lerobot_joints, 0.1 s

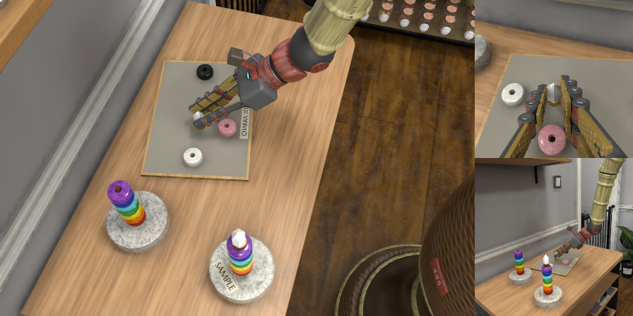R joints 47 30 47 85 120 40 20, 594 -378 66, 77 -2 -64, -3 -100 -1, 19. Torso joints 253. Camera 538 169 830, -1 -50 -87, -100 9 -4
{"j1.pos": 46.9, "j2.pos": 30.5, "j3.pos": 46.7, "j4.pos": 85.0, "j5.pos": 120.2, "j6.pos": 39.7, "j7.pos": 20.3, "grip.pos": 14, "t1.pos": 252.9}

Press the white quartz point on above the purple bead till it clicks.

{"j1.pos": 44.5, "j2.pos": 26.8, "j3.pos": 44.6, "j4.pos": 88.1, "j5.pos": 116.9, "j6.pos": 38.5, "j7.pos": 24.1, "grip.pos": 7, "t1.pos": 252.9}
